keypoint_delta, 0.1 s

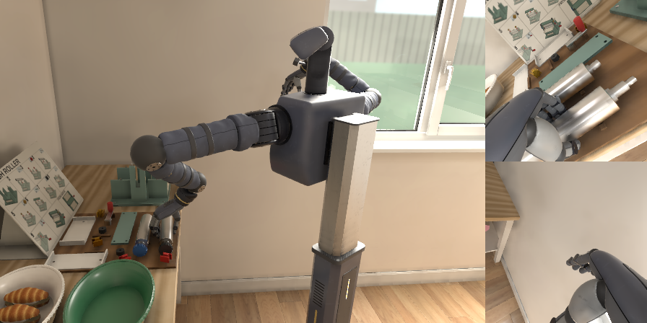R 240 313 1749, 0 100 0, -64 0 77, 96, tips 15 -12 123, 21 106 124, 4 106 125, -13 107 122, -28 104 102. L -244 705 1177, 0 100 0, 99 0 12, 33, tips 16 -22 124, 21 -70 125, 4 -70 125, -13 -71 122, -28 -71 109. Base. Camera 731, 1 34 94, 100 -4 0

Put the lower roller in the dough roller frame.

R500500500 L500498500485499498515499502t503460484i500524492m501512496r500506499l501503500 B500500500
